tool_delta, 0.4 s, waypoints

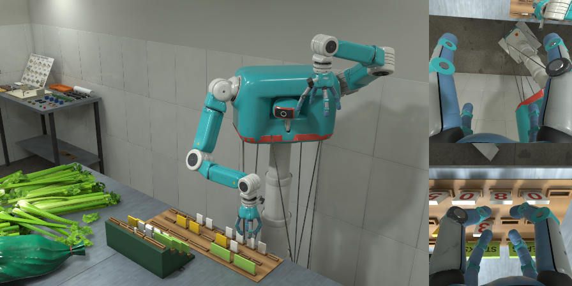R 143 978 1554, 1 100 0, 8 -1 -100, 36, tips 0 -25 123, 25 0 123, 0 25 124, -25 0 123. L 365 442 1504, 0 100 0, -99 0 -14, 126, tips 0 73 123, 73 0 123, 0 -73 123, -73 0 123. Base. Camera 1063, 0 36 93, 100 -1 0

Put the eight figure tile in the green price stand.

R512487541499500500482t500509500i493500500m500490500r508500500 L499500500 B500500500
